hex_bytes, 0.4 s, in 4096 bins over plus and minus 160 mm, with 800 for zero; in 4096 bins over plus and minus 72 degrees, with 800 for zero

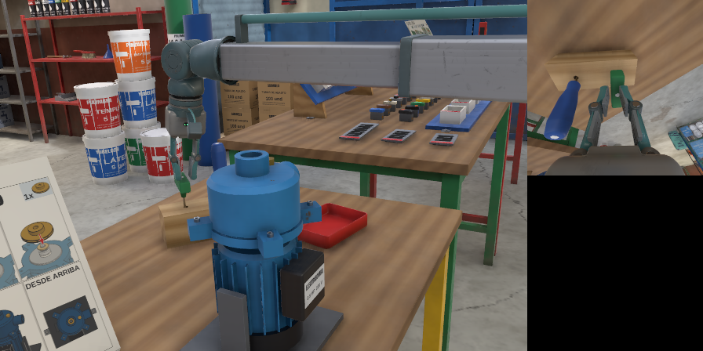R -177 301 965, -13 99 10, -93 -9 -36, 21. Base. Camera 451, -2 31 95, 100 5 0

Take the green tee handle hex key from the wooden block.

7F58278258077E17FAD1F800803801
